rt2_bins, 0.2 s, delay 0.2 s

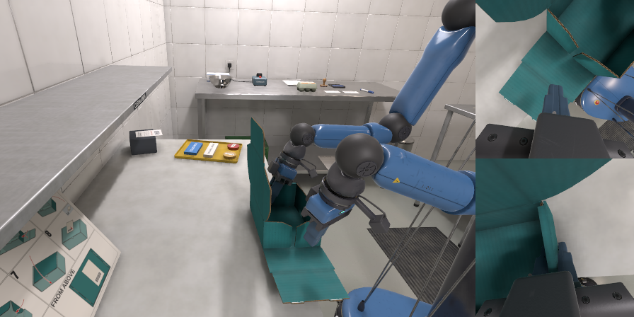R 616 -139 887, 41 12 -91, 1 -99 -13, 13. L 591 160 980, 14 -21 -97, -86 -51 -2, 0. Base. Camera 808 614 1387, -10 -90 -43, -99 10 3

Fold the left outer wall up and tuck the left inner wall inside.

0 128 128 128 128 128 128 255 127 149 127 109 126 164 254 128 128 128
